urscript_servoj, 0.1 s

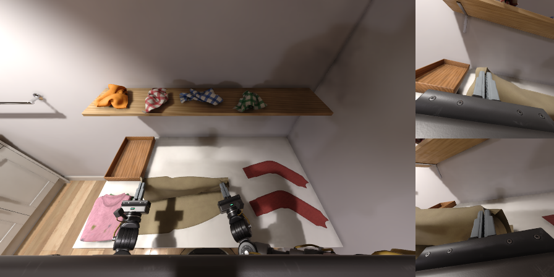R joints 5 19 -81 83 62 5 -153, 430 -77 901, 95 32 0, 32 -95 -1, 2. L joints -18 34 -46 102 56 11 -154, 406 316 960, 100 1 5, 0 -100 0, 3. Torso joints 914. Base. Head 0 48. Camera 129 0 1608, 67 0 -74, 0 -100 0
servoj([0.0953, 0.3354, -1.4097, 1.4412, 1.0803, 0.0791, -2.6735]) # right
rq_move(250) # right
servoj([-0.3138, 0.5999, -0.7947, 1.7795, 0.9700, 0.1835, -2.6838]) # left
rq_move(247) # left
set_torso([0.914])
set_base([0.000, 0.000, 0.0000])
set_head([-0.0011, 0.8394])

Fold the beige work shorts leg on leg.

servoj([0.1181, 0.3300, -1.3973, 1.4395, 1.0857, 0.0958, -2.6746]) # right
rq_move(255) # right
servoj([-0.2730, 0.6114, -0.7843, 1.8280, 0.9546, 0.1467, -2.7120]) # left
rq_move(255) # left
set_base([0.000, 0.000, -0.0004])
set_head([0.0012, 0.8384])
